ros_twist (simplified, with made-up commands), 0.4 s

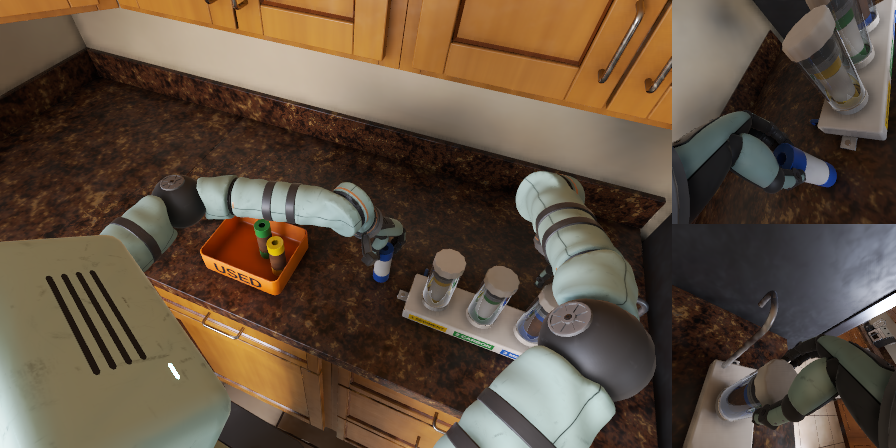R 558 -403 172, 0 0 -100, -46 -89 0, 64, tips 13 1 104, 18 77 105, 4 77 105. L 556 -86 110, 0 1 -100, -86 52 0, 26, tips 12 -18 104, 18 -57 105, 3 -58 106. Base. Camera 78 -210 777, 57 29 -77, 46 -89 1

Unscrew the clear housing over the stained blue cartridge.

right_twist: {linear: {x: 0.000, y: 0.000, z: 0.000}, angular: {x: 0.00, y: 0.00, z: 0.00}}
right_gripper: {position: 0.063}
right_thumb: {thumb_x: 0.000, thumb_y: 0.000, thumb_z: 0.000}
right_index: {index_x: 0.000, index_y: 0.000, index_z: 0.000}
right_middle: {middle_x: 0.000, middle_y: 0.000, middle_z: 0.000}
left_twist: {linear: {x: 0.000, y: -0.004, z: -0.003}, angular: {x: 0.00, y: 0.00, z: 0.00}}
left_gripper: {position: 0.012}
left_thumb: {thumb_x: 0.000, thumb_y: 0.000, thumb_z: 0.000}
left_index: {index_x: 0.000, index_y: 0.000, index_z: 0.000}
left_middle: {middle_x: 0.000, middle_y: 0.000, middle_z: 0.000}
cmd_vel: {linear: {x: 0.000, y: 0.000}, angular: {z: 0.000}}
